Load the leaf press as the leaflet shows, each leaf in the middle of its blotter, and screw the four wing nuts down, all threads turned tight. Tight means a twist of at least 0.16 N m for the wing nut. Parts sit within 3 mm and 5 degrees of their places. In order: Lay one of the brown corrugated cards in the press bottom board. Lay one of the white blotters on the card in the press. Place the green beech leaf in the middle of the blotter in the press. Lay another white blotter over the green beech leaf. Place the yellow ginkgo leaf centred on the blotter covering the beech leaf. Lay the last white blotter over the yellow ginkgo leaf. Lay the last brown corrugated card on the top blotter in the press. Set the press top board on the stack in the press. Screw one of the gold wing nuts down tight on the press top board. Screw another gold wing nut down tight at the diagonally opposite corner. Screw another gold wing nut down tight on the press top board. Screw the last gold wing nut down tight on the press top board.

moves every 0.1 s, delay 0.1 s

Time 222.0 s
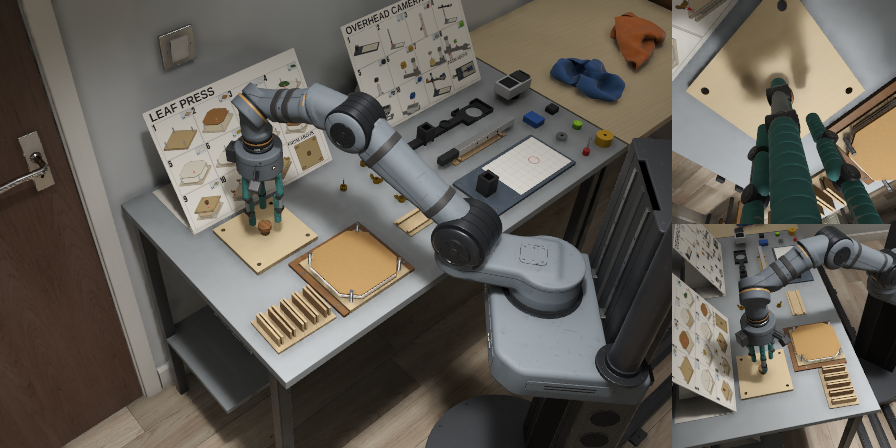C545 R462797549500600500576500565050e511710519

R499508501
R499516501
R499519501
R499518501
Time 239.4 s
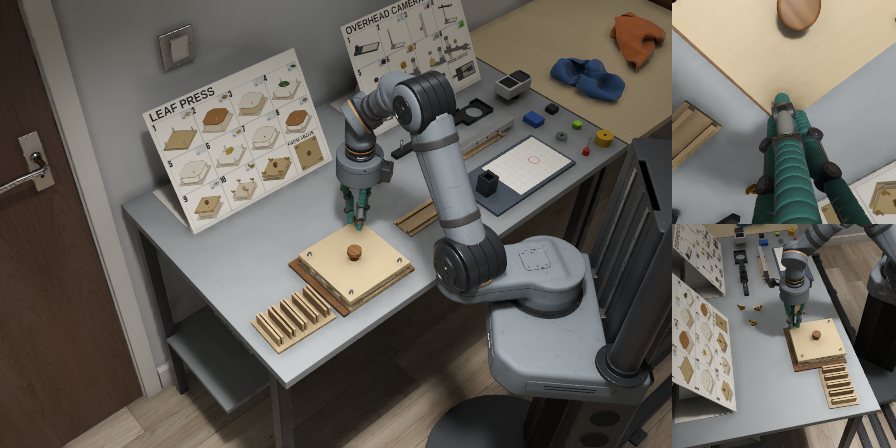C545 R514801548500600500426500433017e539691509

R502502500
R501501500
R501499500
R501498500
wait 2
R501498500500500500527
hold
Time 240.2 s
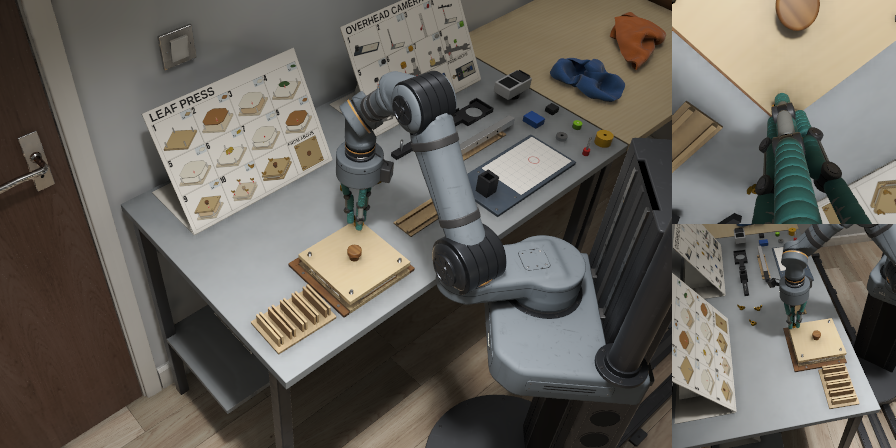C545 R515801548500600500425500433017e540690509

hold
hold
hold
hold
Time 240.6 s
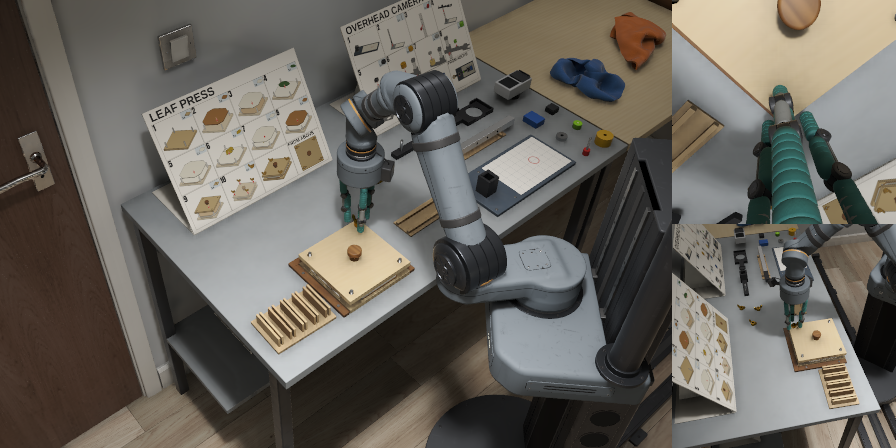C545 R515801548500600500425500433039e540690509

hold
hold
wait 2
R500500500500478500500
R500500500500455500500
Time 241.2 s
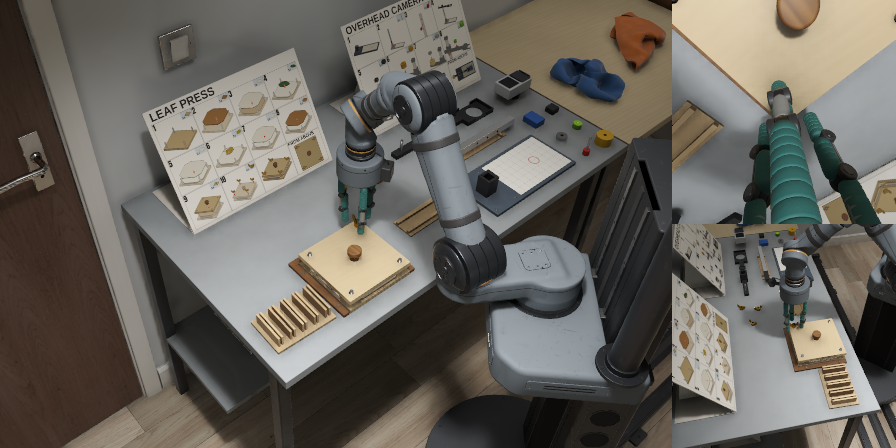C545 R515801548500600500428500431044e540690509

R500500500500446500500
R500500500500446499500
R501500501500445499500
R501501500500445500500
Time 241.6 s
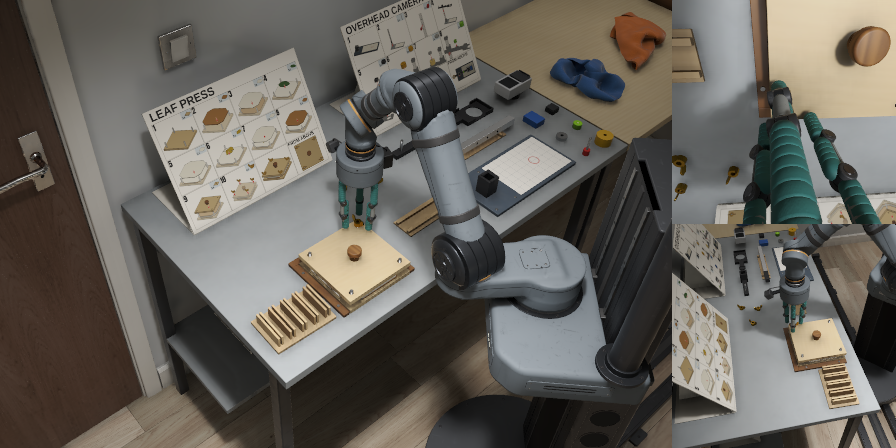C545 R515801548500600500509500400044e540689510

R500500500499446500500
R500500500500446500500
R500500500500445500500
R500500500500445500500
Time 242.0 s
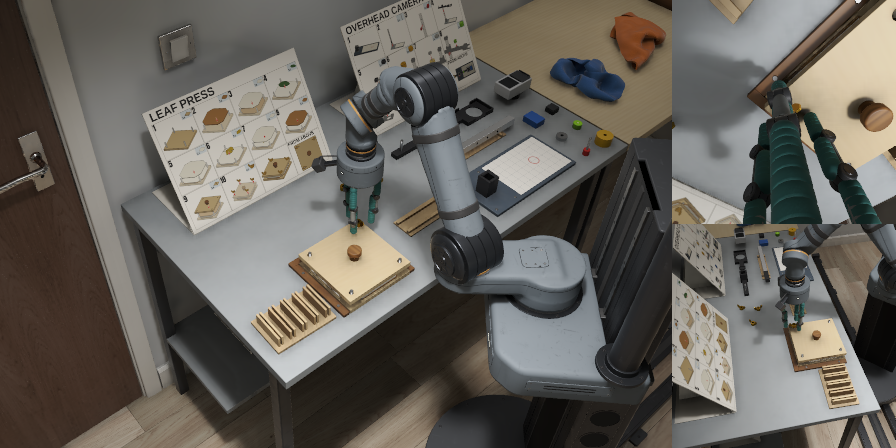C545 R515801549500600501572501430044e540688511

R500500500500446499500
R500500500500446499500
R500500500499445500500
R500500500499445500500
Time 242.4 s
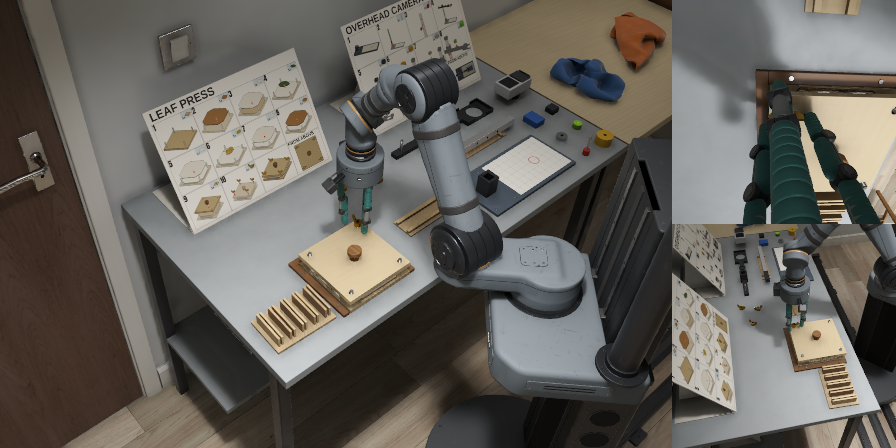C545 R515801548500600501600500504044e540687512

R500500500500446500500
R500500500500446500500
R500500500500445499500
R500500501500446499500
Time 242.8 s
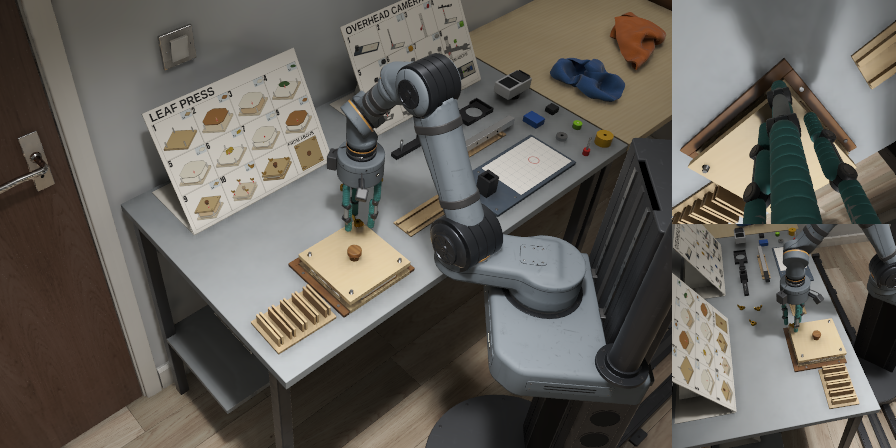C545 R515801548500600500566500575044e541685514

R500501500500446499500
R500500500499445500500
R500500500499445500500e501500503
R500500500500446500500
